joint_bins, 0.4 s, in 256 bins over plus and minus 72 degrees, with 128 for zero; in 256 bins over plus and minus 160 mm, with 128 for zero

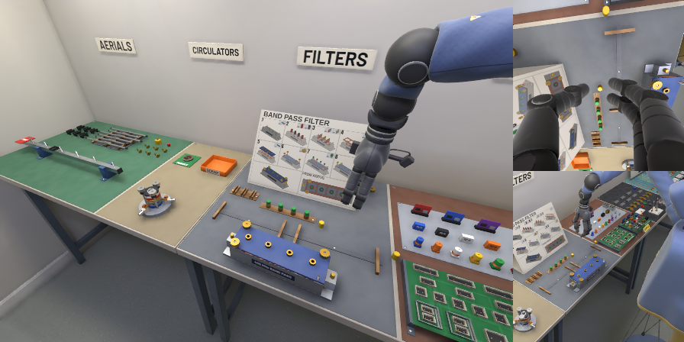R joints 125 29 -115 116 -68 23 9, 682 -79 164, 3 5 -100, -97 25 -2, 31, tips 0 -27 177, 15 26 178, -15 26 179. Torso joints 595. Camera 140 24 577, 78 27 -57, 32 -95 0

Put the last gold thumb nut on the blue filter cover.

129 136 119 117 129 130 83 52 128 128 128 128 128 128 128 128 128 128
